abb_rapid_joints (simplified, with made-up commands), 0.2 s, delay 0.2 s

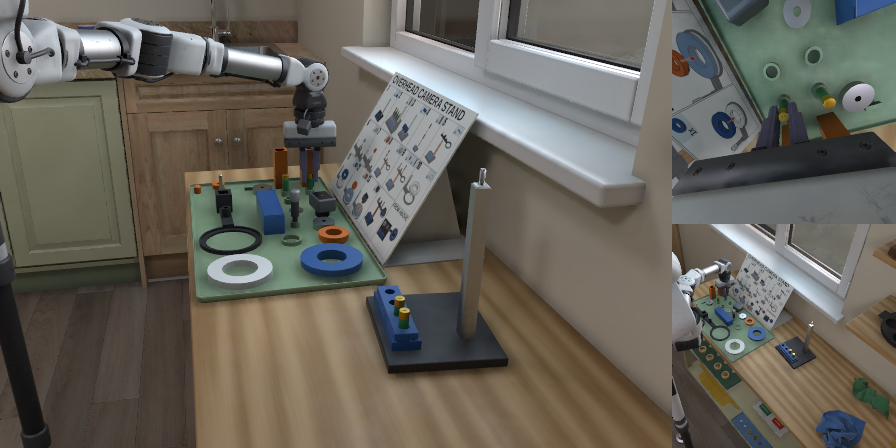R joints -78 86 104 49 84 77 -65, 640 545 46, 0 0 -100, -100 -8 0, 13. Torso joints 681. Base. Camera 630 -788 492, 5 92 -39, 100 -5 1
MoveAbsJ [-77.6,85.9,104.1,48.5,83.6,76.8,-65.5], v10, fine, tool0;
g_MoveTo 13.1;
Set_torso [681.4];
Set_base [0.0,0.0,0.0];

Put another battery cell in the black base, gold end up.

MoveAbsJ [-79.9,89.2,103.4,55.5,83.0,78.5,-69.7], v150, fine, tool0;
g_MoveTo 0.0;
Set_base [-0.2,0.2,0.0];
